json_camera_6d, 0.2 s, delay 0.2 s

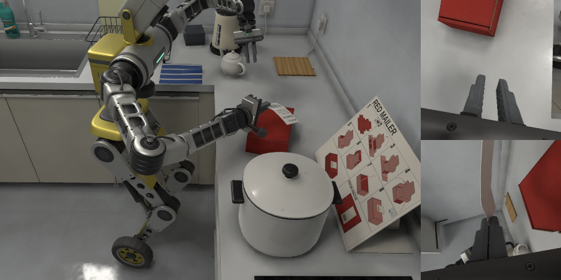R 192 -119 1229, 67 -34 66, -12 83 55, 0. L 168 -330 1464, 16 91 38, -95 3 33, 18. Base. Camera 896, 2 -77 -64
{"right": {"position": [0.192, -0.119, 1.229], "rotation": [0.733, 0.446, -0.514, -0.121, 0.829, 0.546], "gripper": 0.000}, "left": {"position": [0.168, -0.330, 1.464], "rotation": [-0.284, 0.410, -0.866, -0.945, 0.032, 0.325], "gripper": 0.018}, "base": [0.000, 0.000, 0.000]}

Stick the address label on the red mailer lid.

{"right": {"position": [0.188, -0.111, 1.260], "rotation": [0.887, 0.311, -0.341, -0.097, 0.848, 0.520], "gripper": 0.000}, "left": {"position": [0.169, -0.328, 1.463], "rotation": [-0.284, 0.410, -0.866, -0.945, 0.032, 0.325], "gripper": 0.018}, "base": [0.000, 0.000, 0.000]}
